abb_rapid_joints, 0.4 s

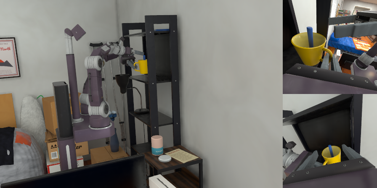R joints -51 -9 86 -49 38 49, 440 83 1394, 90 36 -22, 37 -93 0, 96. L joints 27 19 62 65 110 -92, 428 123 1293, 14 -88 -44, -99 -14 -5, 10. Torso joints 602. Camera -252 -1769 1455, 35 92 -18, 93 -37 -6
T_ROB_R: MoveAbsJ [-50.8,-9.1,86.4,-49.4,38.5,49.5], vmax, fine, tool0;
T_ROB_R: g_MoveTo 96.0;
T_ROB_L: MoveAbsJ [26.6,19.2,61.6,65.2,109.6,-92.2], vmax, fine, tool0;
T_ROB_L: g_MoveTo 10.4;
Set_torso [602.5];

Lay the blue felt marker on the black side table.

T_ROB_R: MoveAbsJ [-50.2,-9.9,95.5,-67.5,30.9,68.6], vmax, fine, tool0;
T_ROB_R: g_MoveTo 54.5;
T_ROB_L: MoveAbsJ [26.8,19.0,61.9,65.4,109.5,-92.7], vmax, fine, tool0;
T_ROB_L: g_MoveTo 0.0;
